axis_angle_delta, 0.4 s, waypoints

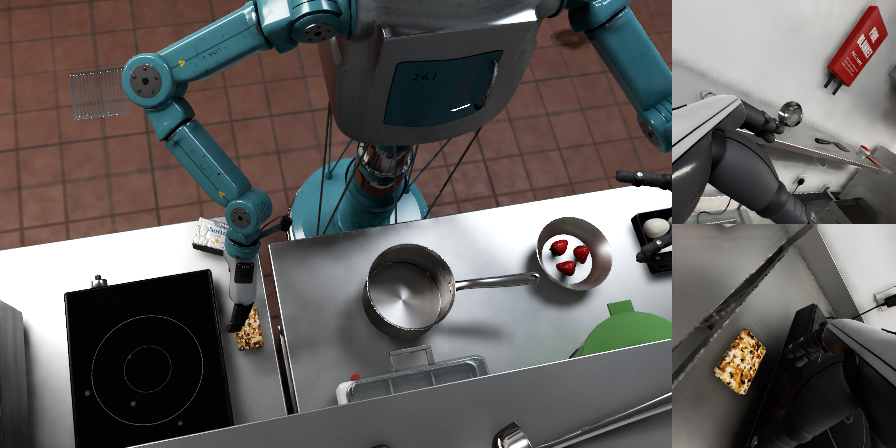R 379 -437 77, -2 -26 -97, 99 -12 1, 96, tips 15 -13 123, 21 106 124, 4 106 125. L 507 102 617, -12 -98 -16, -98 14 -14, 96, tips 15 12 123, 21 -106 124, 4 -106 125. Camera 761 -445 1461, -34 16 -93, 20 97 9

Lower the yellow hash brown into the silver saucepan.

right position: 5.0 0.3 -0.6; rotation: 0.76 -0.02 0.65 9.9; thumb: 0.0 0.1 0.0; index: 0.0 0.0 0.0; middle: 0.0 0.0 0.0
left position: 0.0 0.0 0.0
